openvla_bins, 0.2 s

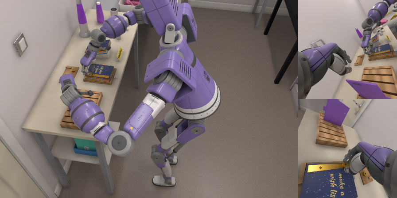R -346 -162 1560, -2 64 77, -68 55 -48, 15, tips 10 32 124, 25 60 125, 6 64 126, -10 44 56. L -381 -61 1290, -20 25 95, 35 92 -17, 13, tips 15 -33 124, 24 -61 125, 7 -61 125, -10 -40 66. Base. Camera 2012, 2 -64 -77

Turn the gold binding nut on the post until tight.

123 120 123 128 128 128 78 130 123 128 128 135 128 128 132 127 128 126 132 128 128 128 128 128 128 35 128 128 128 128 128 128 128 128 128 128 128 128 128 128 128
